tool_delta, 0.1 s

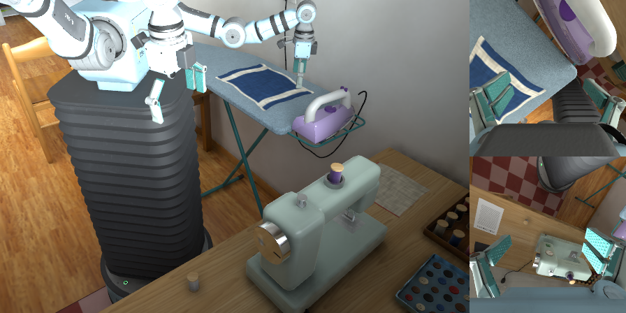R -117 369 666, 3 100 9, 50 -10 86, 120. L 226 557 1186, 0 100 0, -15 0 -99, 120. Camera 819, 0 60 80, 100 0 0

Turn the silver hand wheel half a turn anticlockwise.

R480489518489502546500 L500501500500500500500
